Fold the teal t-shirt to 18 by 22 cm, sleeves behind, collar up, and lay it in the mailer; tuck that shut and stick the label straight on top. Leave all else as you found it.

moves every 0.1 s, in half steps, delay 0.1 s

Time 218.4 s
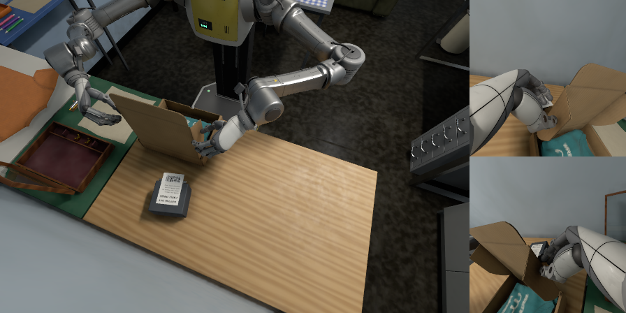C565 R405645355580557485481500402011t516537634i525564636m506564636r489564632e347645471 L474645333423557528534501594033t514475634i525425635m507425635r488424631e595627394

L483498508t500499500
L482498507
Rt500501500 L482498507
L483498508502498499500
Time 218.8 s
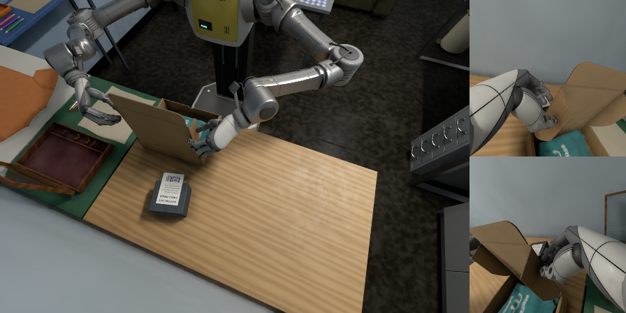C565 R405645355580557485481500402011t516537634i525564636m506564636r489564632e347645471 L471646334423557528535501594033t514474634i525425635m507425635r488424631e594627393

L485498507
L485498507
L485498507
L485498507
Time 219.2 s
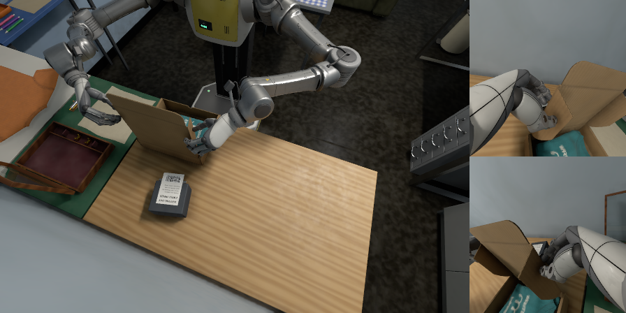C565 R405645355580557485481500402010t516538634i525564636m506564636r489564632e347645471 L468646335423558528534500594033t515474634i525425635m507425635r488424631e592628391

L485498507
L487498506
L488498504501500502500t500499501
L489498506
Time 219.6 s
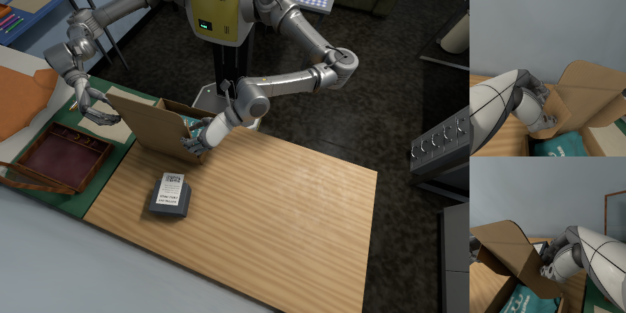C565 R405645355580557485481500402010t516538634i525564636m506564636r489564632e347645471 L465646336423558528534500594033t515474634i525425635m507425635r488424631e590629390

L491498505
L494498505t500499500
L495498504
hold
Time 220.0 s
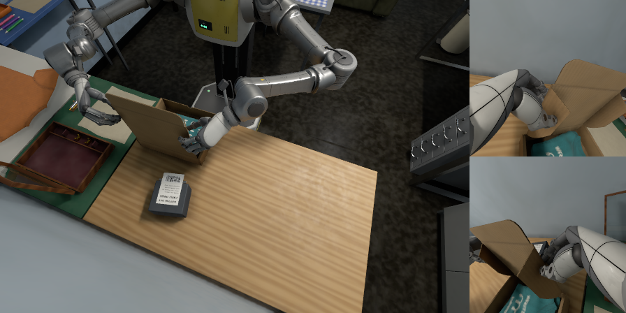C565 R405645355580557485481500402010t516538634i525564636m506564636r489564632e347645471 L464645336423557529534499594032t515474635i525425635m507425635r488424631e589629390

L497498503t500499499
hold
hold
hold
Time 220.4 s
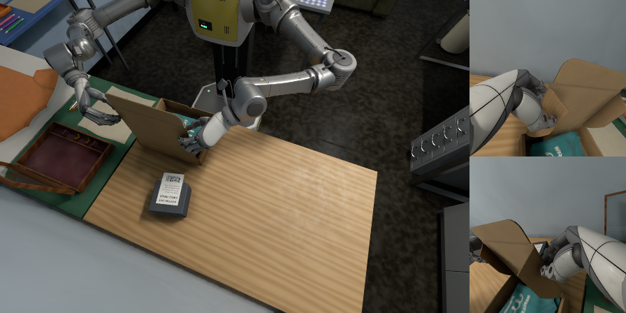C565 R405645355581557485481500402010t516538634i525564636m506564636r489564632e347645471 L463645336423557528534499594032t515473634i525425635m507425635r488424631e589629390

L500498503r501502500
L497498503t500495499i500502499m500502499r501505500
Lt500493499i500503500r500505500
L494498502t500494499i500503500
L494498502t500495499m500501500r500501500
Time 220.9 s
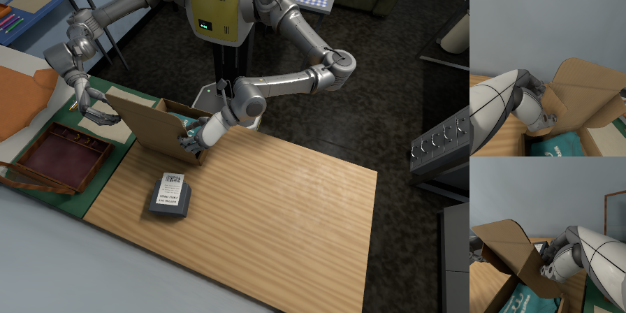C565 R405645355581557485481500402010t516538634i525564636m506564636r489564632e347645471 L463645336423557528534499594028t515471634i525427635m506426634r489428631e589629389

L494498502t500495499i500502499m500501500
L493498503t500495499m500501500r500501500
L493498503t500496499m500501500
L494498502t500497499r500502500
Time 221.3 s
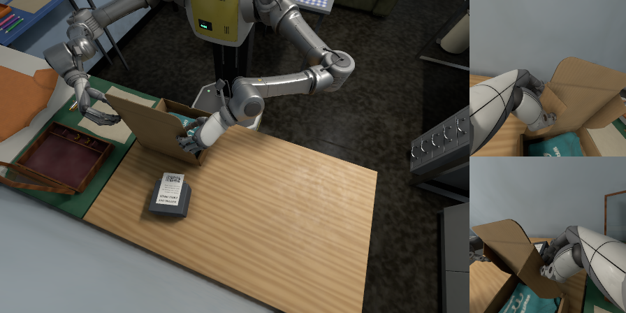C565 R405645355580557485481500402010t516538634i525564636m506564636r489564632e347645471 L461645337423557528534499594024t516468633i525429634m506428634r489428631e587630389

L494498502i500501500
Lt500496499i499502500m500501500r500502499
Rt500499500 Lt500494499
Lt500493499i500503500m500501500
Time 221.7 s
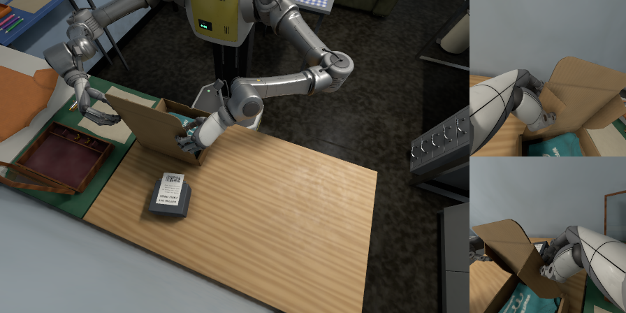C565 R405645355581557485481500402010t516538634i525564636m506564636r489564632e347645471 L461646336423557528534499594022t516467633i524429634m506428634r489429631e587630388

Lt500493499i500504500m500502500r500501500
Lt500492498i500505499m500503499
Lt500490497i499506498m500504499r500502500
Lt500489497i499507498
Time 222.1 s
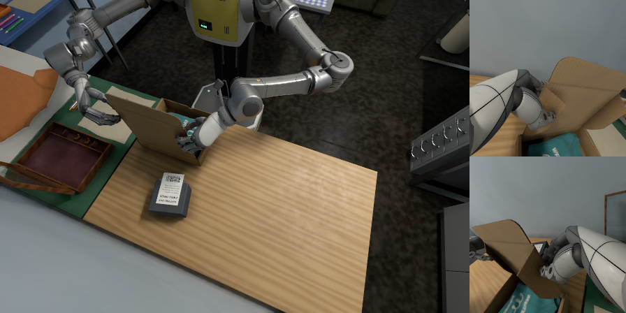C565 R405645355581557485481500402010t516537634i525564636m506564636r489564632e347645471 L461646336423557528534499594018t516465633i524431635m506430634r489430631e587630388

Lt500489497m500503500
Lt500489497i500506499m500503500r500502500
Rt500501500 Lt499489496i500507498m500503499
Lt499488496i500508498m500504499r500502500
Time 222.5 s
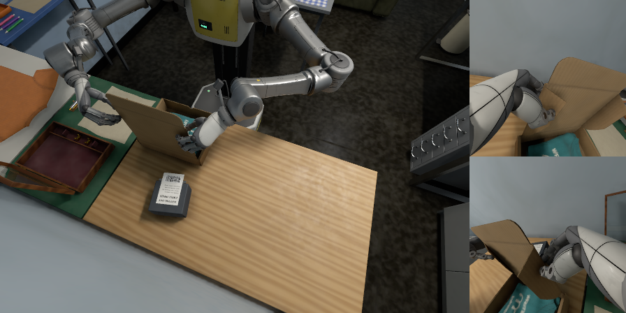C565 R405645355581557485481500402011t516537634i525564636m506564636r489564632e347645471 L461645336423557528534499594011t517460632i524434634m506433634r489432631e587630388

Lt499489497i499508498m500504499r500502500
Lt498495499i500504499m500502500
Rt500502500 Lt498496499i500504499m500501500
Lt498494498i500505499m500502500r500501500
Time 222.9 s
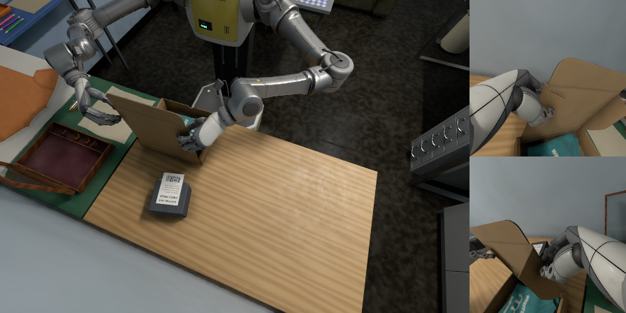C565 R405645355581557485481500402011t516537635i525564636m506564636r489564632e347645471 L461645336423557528534499594004t517457632i525437634m506436634r489434631e587630388

Rt500501500r500501500 Lt498492497r500502500
R503500503500502500500t500499500i500502500m500502500r500502500 Lt498491497
R503500507500506500500t500501499i500500499m500500499r500500499 Lt497493498m500502500
R500500510500510500500t500498499i500503500m500503500r500503500 Lt497496499i499503499m500501500r500501500
R499498511500512500500t500499499i500501500m500501500r500501500 Lt496498500i500502500
R499498511500514500500t499495499i500504500m500504500r500504500 Lt496502501i500499501m500499501
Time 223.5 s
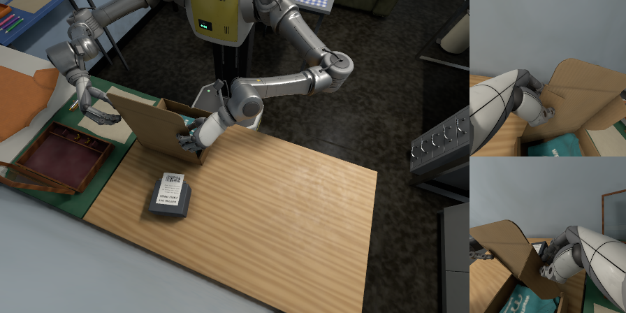C565 R404646356580557481476500403013t516536634i525566635m506566635r489566631e346645473 L461646336423557528534499594004t517458632i524438634m506437634r489436631e587630388

R500498510500514500500t499493500i500504500m500504500r500504500 Lt497502501
R502498509500512500500 Lt497501500i500499500
R505498506500510500500t499495501 Lt498500500r500499500
R510498502 Lt499500500i500499500r501500500
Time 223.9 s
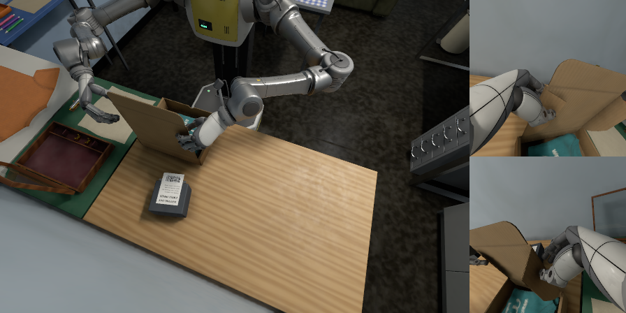C565 R404645358578557474468500405022t515531633i525569635m506569635r489570631e345646475 L461645337423557528534499594010t516462634i525436635m507435635r489436631e587630388

R514498499500502500500 Lt499500500r500499500
R517498496 Lt499499500
R519498495 Lt499499500
R519498495t500500501 Lm500499500
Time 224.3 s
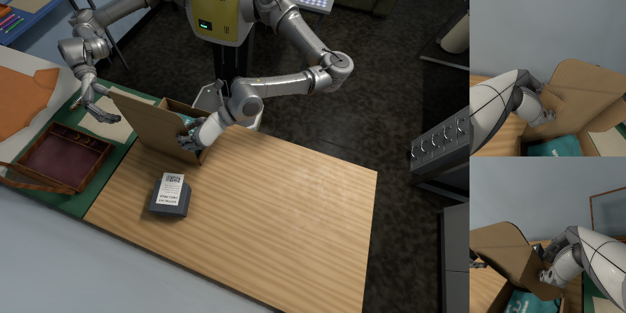C565 R407645357577558472465500406025t515529634i525570635m506570635r489571631e346647474 L461645336423557528534499594013t516464635i525435635m507435635r489434631e587630388

R519498495 Lt500499499
R519498495t500502500
R519498495
R517498496t500502500
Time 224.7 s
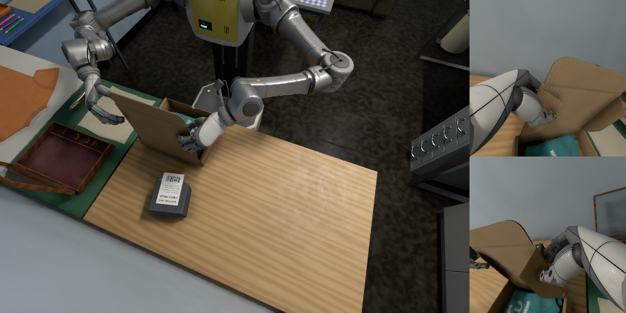C565 R410645356577558472465500406025t515529635i525570635m506570635r489571631e347648471 L461645336423557528534499594015t516465634i525435635m507434636r489434632e587630388

R516498497t500502500 Lt500495499i500502500m500501500
R516498497 Lt500492498
R516498497 Lt500492498i500503499
R512498498 Lt499496499i500502499r500501500
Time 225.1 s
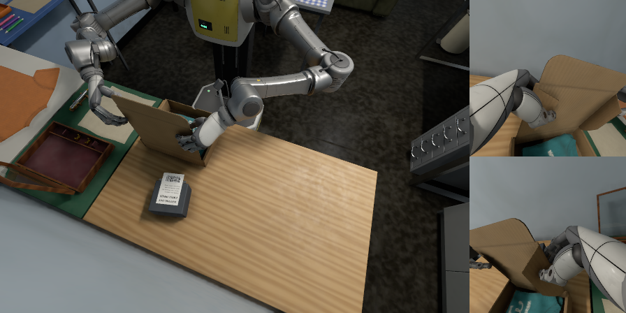C565 R412645355577558472465500406023t515531635i525570635m506570635r489571631e348649470 L461645336423557528534499594013t516463634i525435635m507434636r489434632e587630388

R510498500 Lt499500500i500501500
Lt499501500
R506498501t500501499 Lt499501500i500499500r500501500
Lt499500500
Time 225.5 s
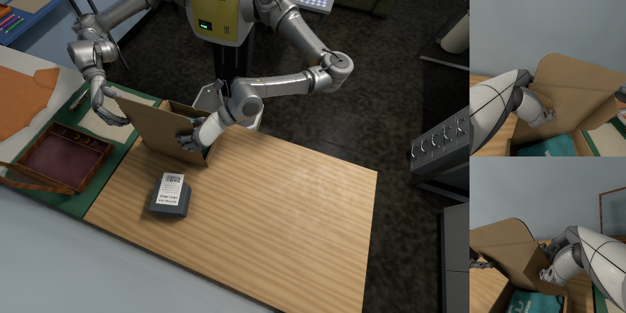C565 R414645354577558472465500406023t515531635i525570635m506570635r489571631e349649469 L461645337423557528534499594012t516463634i525435635m507434636r489434632e587630388

hold
Rt500501500 Li500501500
Lt500498500
Lt500497500
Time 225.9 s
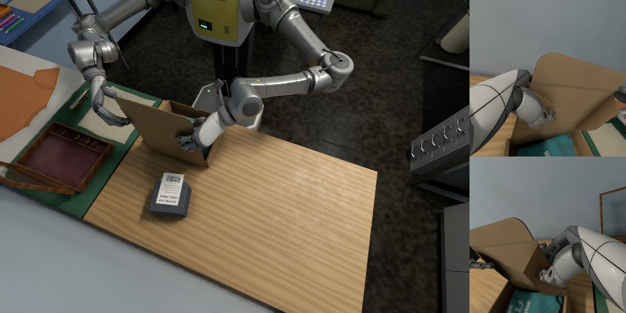C565 R414645354577558472465500406023t515531634i525570635m506570635r489571631e349649469 L461645336423557528534499594014t516464634i525434635m507434636r489434632e587630388

R503498500 Lt500498500
R504498499
R507498499
R510498500
R512498498 Lt500499500
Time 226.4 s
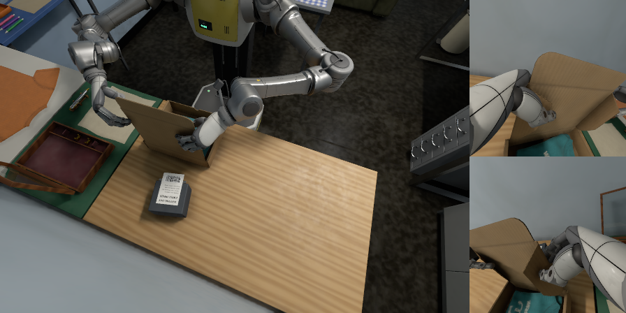C565 R415645354577558472465500406023t515531634i525570635m506570635r489571631e350649468 L461645336423557528534499594013t516464634i525434635m507434636r489435632e587630388

R513498497
R513498497
R515498496t500501500
R516498497
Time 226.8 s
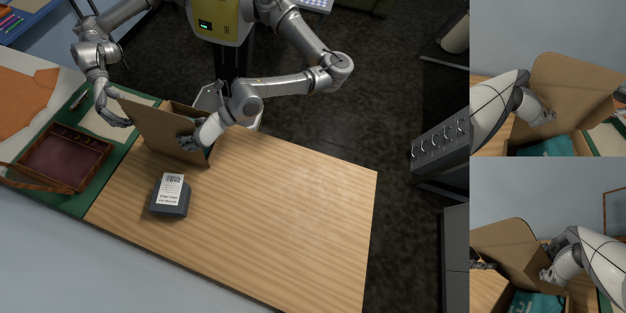C565 R417645353577558472465500406023t515531634i525570635m506570635r489571631e351650466 L461645336423557528534499594014t516464635i525435635m507434636r489435632e587630388

R516500497
R513500497
R512500498 Li500499500
R510500500
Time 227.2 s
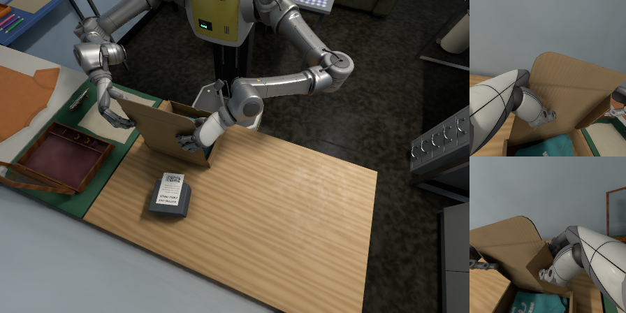C565 R420645352577558472465500406023t515531634i525570635m506570635r489571631e352650464 L461645336423557528534499594014t516464635i525434635m507434636r489435632e587630389

R507500499 Li499500500
R507500499 Li500501500
hold
hold
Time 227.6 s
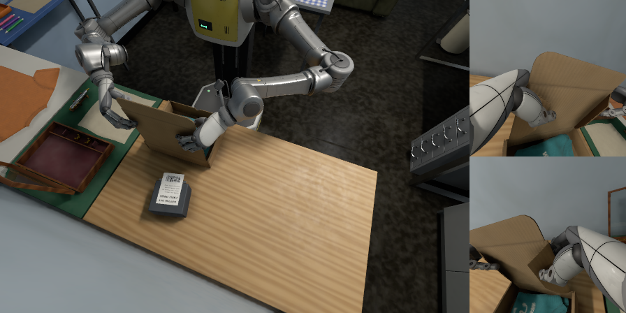C565 R421645351577558472465500406023t515531634i525570635m506570635r489571631e353651464 L461645336423557528534499594014t516464635i525434635m507434636r489435632e587630389

Rt500501500
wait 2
R506500501t500501500
R507500499
R509498498
R509498498e503498495
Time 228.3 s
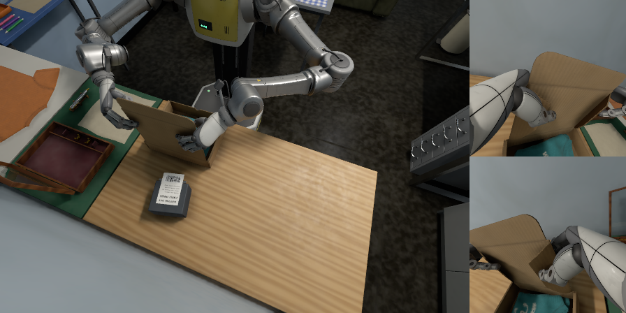C565 R422645351577558472465500406024t515530634i525570635m506570635r489571631e353651463 L461645336423557528534499594014t516465635i525434635m507434636r489435632e587630389

R507500499e503498495
R506498501e503500495
hold
Rt500501500i500502500m500502500r500502500 Lt500499500
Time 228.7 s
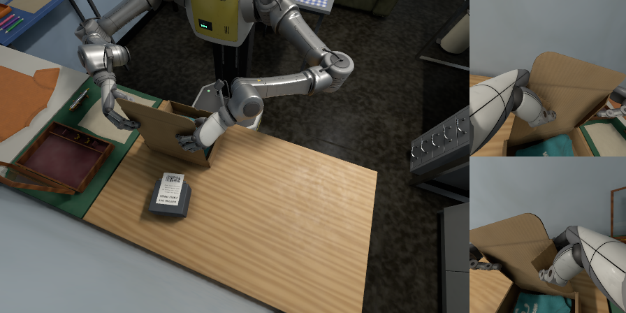C565 R423645351577558472465500406024t515530635i525570635m506570635r489571631e354650462 L461645336423557528534499594014t516465635i525434635m507434636r489435632e587630389

Rt500500499m500503500r500503500 L499498506
R499498506i500501500m500501500r500501500 L502498506t500501500i500499500m500499500r500499500
R498500507t500497499i500503500m500503500r500503500 L505498506
R498498507t500498500i500502500m500501500r500501500 L505498506t500499500i500501500m500501500r500501500
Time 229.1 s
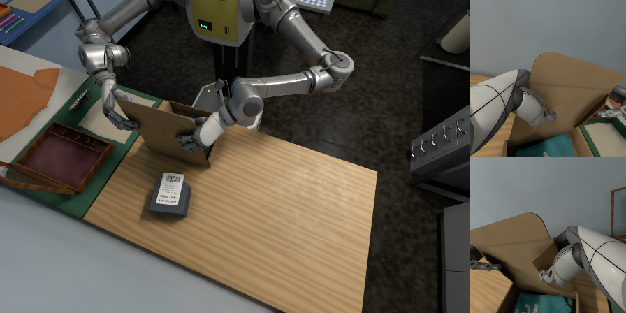C565 R423645351577558472465500406028t515529634i525572635m506573636r489573631e353650463 L461645337423557528534499594016t516466635i525433636m507433636r489434632e587630389

R499498508t499496500i500505500m500504500r500504500 L508498507t500499500i500501500m500501500r500501500
R498498510i500502500m500502500r500502500 L508498507t500500499i500499500m500499500r500499500
R496498508t499495500i500504500m500505500r500505500 L508498507t499504499i500495499m500495499r500494499
R498500507t500497500i500501500m500502500r500502500 L508498507t500501499i500499499m500499499r500497499
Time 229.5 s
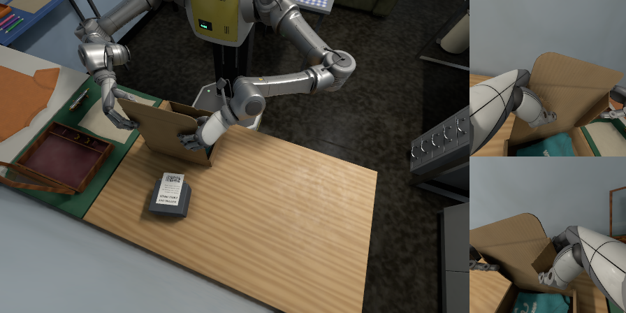C565 R423645352577558472465500406036t514524634i525576635m506576636r489577632e353650464 L463645337423557528534499594018t516467635i525432636m507433636r489433632e589630390

R499500508t499495500i500504500m500504500r500504500 L509498505t500503500i500497500m500497500r500496500
R499498508t500497500i500502500m500501500r500501500 L509498505t500503500i500498500m500498500r500497500
R498498510t499494500i500505500m500504500r500504500 L508498507t499506500i499494500m500494500r500494500
R498500510t500497500i500502500m500502500r500502500 L507498505t500502500i499498500m500499500r500499500
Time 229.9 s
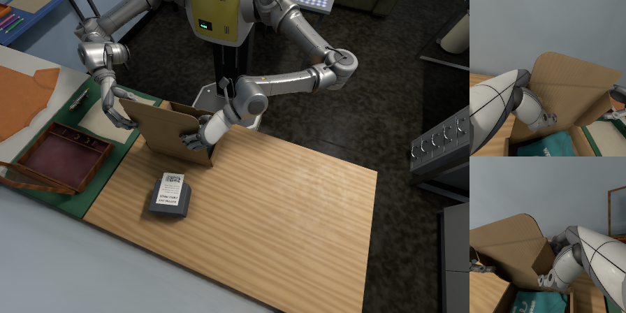C565 R422645353577558472465500406044t513519634i525580636m506580636r489581632e352651465 L465645338423557528534499594027t515472634i525428635m507428636r489428632e590629391

R498500510t499495500i500504500m500504500r500505500 L507498505t499504499i500496500m500497500r500497500
R498498507t500498500i500502500m500502500r500502500 L508498507
R498498507t499495500i500505500m500505499r500505500 L508498507t499506499i500495500m500494500r500494500
R498498510t499497500i500506500m500505499r500505500 L508498507t499508500i500493500m500492500r500492500
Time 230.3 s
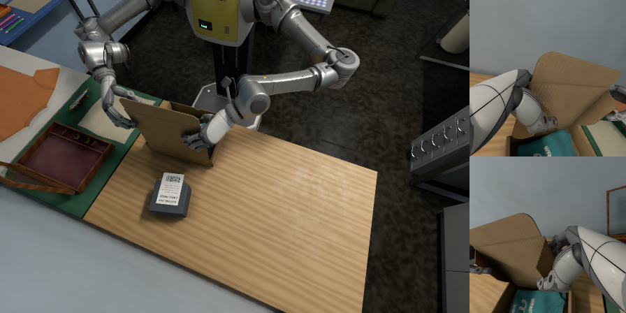C565 R422646355577558472465500406054t513514634i525584636m507585636r489585632e351651466 L466645339423557528534499594038t514478634i525423635m507424636r489423631e592629392

Rt500498500 L507498505t498511500i500490500m500490500r500490500
R499498506i500502500m500502500 L504498505t499507500i500491500m500491499r500491500
Lt500503500i500495500
Rr500501500 Lt500499500m500498500
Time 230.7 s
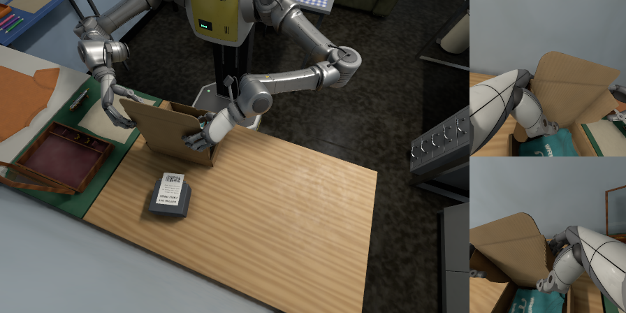C565 R421646356577558472465500406062t512512634i525589636m507589635r489590632e351651467 L468645340423557528534499594058t512488633i525413635m507413635r488413631e593629392

R500498503
Rt500501500
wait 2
L500500503
Lt500500501
hold
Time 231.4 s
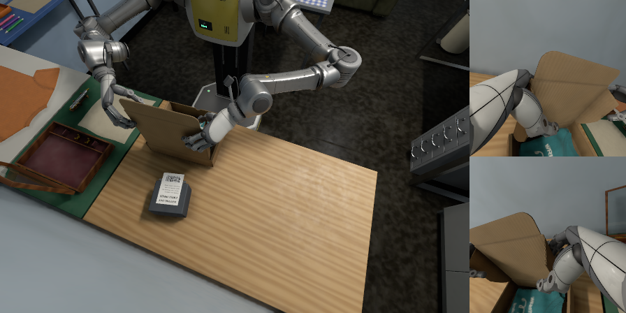C565 R421646356577558472465500406061t512512634i525589636m507590635r489590632e351651467 L468645340423557528534499594059t512487633i525412635m507411635r488411631e593629392

hold
hold
R495496504 L504496502i500499500
R491492505t500499500i500501500m500501500r500501500 L513494500t500501500i500498500m500498500r500499500
R487488506 L522490498
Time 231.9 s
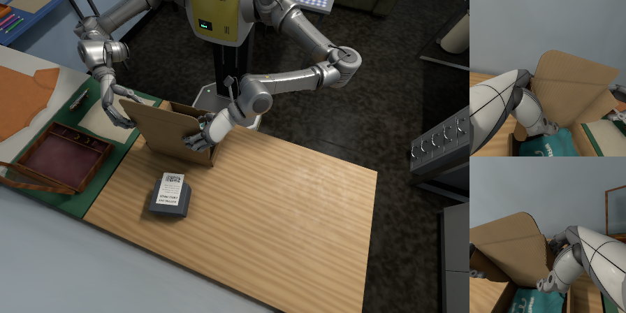C565 R421645356577558472465500406062t512512634i525590636m507590635r489590632e351651467 L468645339423557528534499594060t512487634i525411635m507411635r488411631e594629392

R482486507t500498500i500502500m500501500r500502500 L527488496t500502500r500498500
R476484509m500501500 L533484494t500502500i500498500m500498500r500498500
R472482507m500501500 L536480494r500498500
R471486505t500499500i500501500 L529474497499500498500t500503499i500497500m500497500r500497500
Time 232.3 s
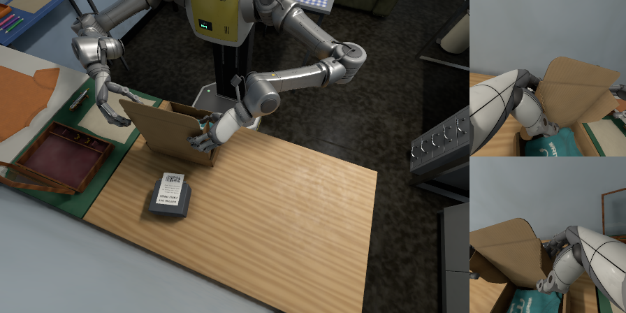C565 R416643357577557472465500406065t512511634i525591636m507591635r488592632e348648470 L475643338423557528534499594064t512489634i525409635m507409635r488408631e598625396

R468492505t500502500i500499500m500498500r500498500 L519470498496498495500t500501500i500499500m500499500r500499500
R464498500498498501500t500504500m500499500 L507460499492498491500e496472498
R463500496500496503500t500505500i500498500r500495500 L497448503489496486500t500498500i500502500m500502500r500502500e485464491
R467502494500494503500t500502500i500498500m500498500r500498500 L493442503486494483500t500494500i500503500
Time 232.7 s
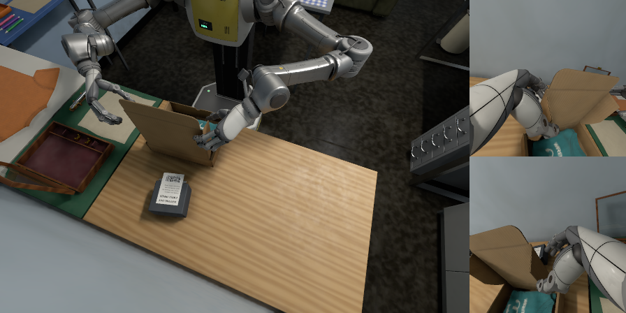C565 R410642357577558472466500406063t512512634i525591636m507590635r488591632e347646472 L478637337424560526533501594067t512491634i525407635m507407635r488407631e599621397

R470504491500494503500t501503500i500495500m500495500r500496500 L490444503485494484500t500500499i500501500
R474508487500494503500t501504500i500495500r500496500 L490450503485496484500t500499500i500501500r500502500
R482508484499494506500i500495500m500495500r500495500 L488458504485496484500t500494500i500504500m500503500r500503500
R489512480501490507500t501504500i500495500m500495500r500495500 L485466504485496484500t500499500i500502500m500501500r500501500
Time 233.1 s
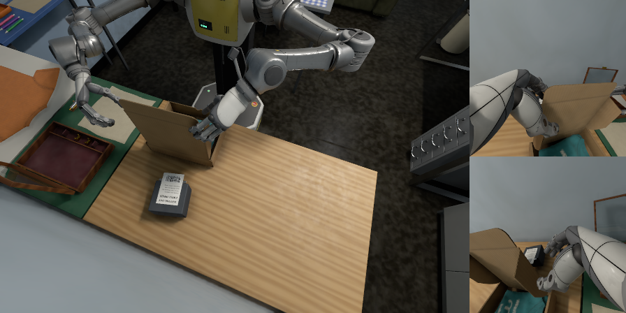C565 R404643355577559476470499404054t513516634i525586636m507586635r489586632e346644472 L477626337432571516530507595063t512488634i525409635m507409635r488409631e596614395

R494516477500484510500t501503500i500495500m500495500r500495500 L481472505486494483500t500498500i500503500m500504500r500503500
R496520473500482510500t501503500i500495500m500495500r500495500 L477478506486494483500t500496500i500503500m500502500
R497524471500482510500t501503500i500494500m500495500r500495500 L474478506485496484500t500499500i500501500r500501500
R500530472499482511500t501503500i500495500m500495500r500496500 L469480507483496483500t500499500i500502500m500503500r500503500
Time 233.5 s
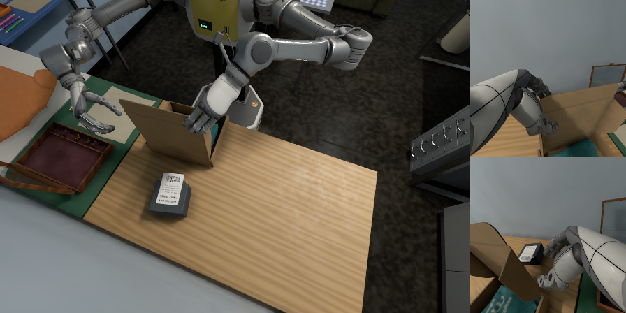C565 R402647349575565485483498402042t514521634i525579636m507579635r489579632e350642464 L472620337442581504527515595054t513483634i525414635m507412635r488412632e588609391

R502532470499480511500t501503500i500495500m500495500r500496500 L468482508483494483500t500496500i500503500r500504500
R505534471500480513500t501503500i500496500m500495500r500496500 L465486508485494484500t500499500i500501500m500501500r500501500
R508536475500482513500t501505500i500495500m500495500r500495500 L465488508485496484500t500497500i500503500m500503500r500503500
R512536480499482511500i500496500m500496500r500496500 L465490510485496484500t500497500m500502500
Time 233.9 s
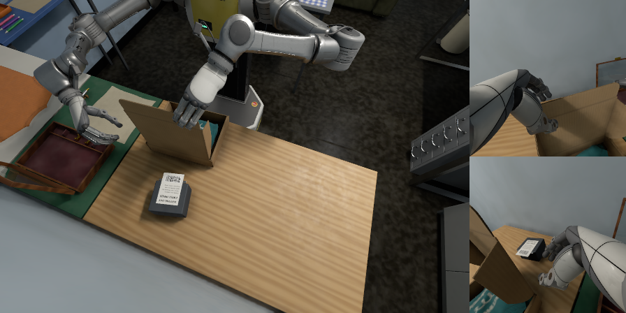C565 R402655342571571497498497400032t514525634i525573636m507573635r489574632e357642455 L466617337453588492526523594050t513481634i525416635m507415635r488415632e579606386

R513534484500482510500t501504500i500495500m500496500r500495500 L466494512485494484500t500491499i500506500m500503500r500505500
R518534488500484510500t501503500i500496500m500496500 L466496512486494483500t500499500i500502500m500502500r500502500e449482485
R524538488499486508500t501505500i500496499m500495500r500496500 L466498512485496481500t500499500i500501500r500504500
R530540486499488508500i500496499m500496500r500496500 L464498513483496483500t500493499i500504499m500504499
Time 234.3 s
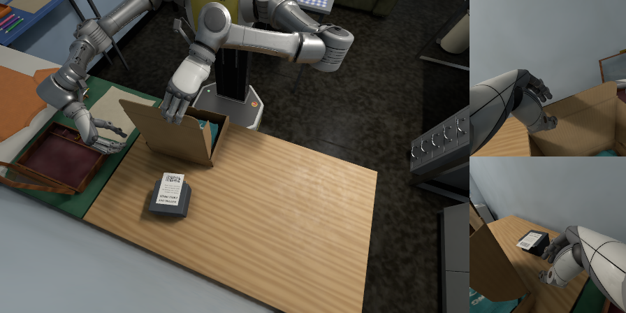C565 R405663339566575505510498401023t515529634i525568636m507568635r489568632e362643449 L460617338463591482525529592040t514476634i525420635m507418635r489419632e571603384

R536540484499488508500t501504500i500496500m500496500r500495500 L463500514485494484500t500498500i500503500m500503500r500503500
R539538484499486508500t500503500m500497500 L464500513486494486500t500501500i500500501m500501500r500502500
R540536486501488507500t500503500i500496500m500496500r500496500 L467502514486496486500t500497500i500502500m500501500r500503500
R537532488501490507500t501503500i500497500 L470502514489496486500t500501500i500501500m500501500r500502500
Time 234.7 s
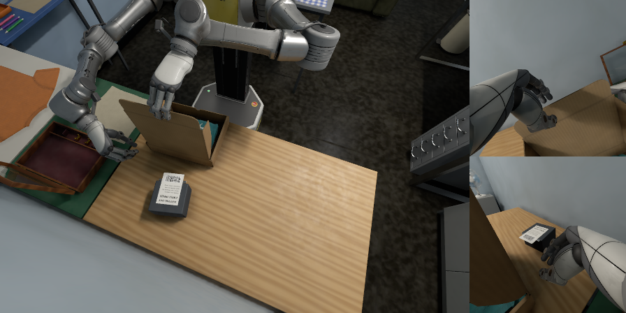C565 R412673335560579512522498402012t516534634i525563635m506563635r489563632e371645441 L451617340477592469526537589037t514475634i525422636m507421635r489423632e557600381

R534528491499492506500t501503500i500496500m500497500r500497500 L473502511490496488500t500499500i500504499m500505500r500502500
R529522492498492504500t501503500i500495500m500495500r500494500e531496478 L478502510491498492500t500499500i500501500m499500500
R525518493498494504500t500503501i500495500m500495500 L482502509492498493500t500493499i500504500m500501500
R517512496500496503500t500503501m500496500 L489502506495498494500t500499500i500501500m500502500
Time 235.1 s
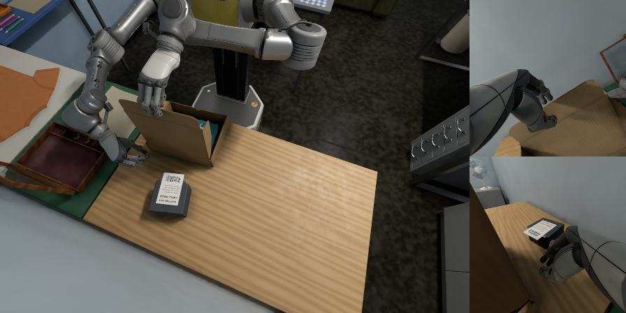C565 R418679333557581515527499404005t516538634i525558636m506559635r489559632e376646437 L446618342484591462527541587032t515473634i525425635m506424635r489425632e550598380

R512510498500498503500t501504500 L491502505t500496500i500502500
R506504501t501506500i500499500 L495500504499500498500t499503501i500499500m500501500
Rt500503500 Lt499500500i500501500
R503496503500500500500t500504498i499497499m500499499 Lt500503500i500499500m500501500
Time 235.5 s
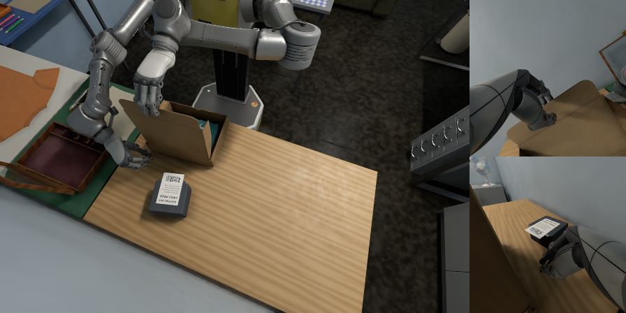C565 R421682332555582516529499404000t517542635i525555636m506555635r489555632e379646436 L444618342488591460528542586027t515470634i525427635m506426635r489425631e547598380

Rt500504498
Rt500504499
Rt500504499
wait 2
Rt500504499
Rt500504499
Rt500504499
Rt500504499
Rt500504499m500499500 L503498503t500498500i500502500m500502500r500502500
Rt500504499 L504498505498500501500t500496500m500501500
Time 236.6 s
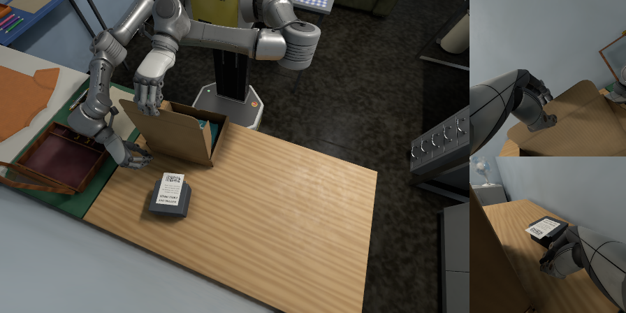C565 R421681332555582516529500404000t517544634i525555636m507554635r489555632e379646436 L445618342488591460528542586030t515473634i525426635m506426635r489425631e547598380

Rt500504499 L504498505497500503500t500500501i500501500
Rt500504499 L504500505t500498500i500503500m500503500r500504500
L504500505497500500500t501496500i500504500m500505500r500505500e500500500
L501500504496500501500t501495500i500504500r500505500e500500500
